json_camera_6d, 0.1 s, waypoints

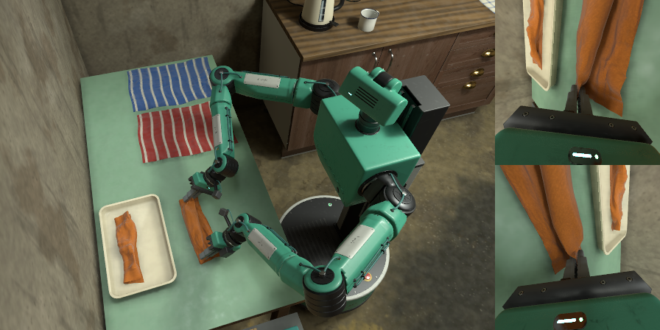R -225 127 1536, -71 59 38, -62 -29 -72, 2. L -148 310 1402, -72 54 43, 64 27 72, 4. Base. Camera 2139, 2 -60 -80
{"right": {"position": [-0.225, 0.127, 1.536], "rotation": [0.320, 0.751, -0.577, -0.625, -0.291, -0.725], "gripper": 0.002}, "left": {"position": [-0.148, 0.310, 1.402], "rotation": [-0.277, -0.793, 0.542, 0.636, 0.272, 0.723], "gripper": 0.004}, "base": [0.000, 0.000, 0.000]}

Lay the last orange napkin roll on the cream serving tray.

{"right": {"position": [-0.215, 0.126, 1.541], "rotation": [0.321, 0.754, -0.572, -0.541, -0.350, -0.765], "gripper": 0.002}, "left": {"position": [-0.137, 0.311, 1.407], "rotation": [-0.274, -0.789, 0.550, 0.556, 0.336, 0.760], "gripper": 0.001}, "base": [0.000, 0.000, 0.000]}
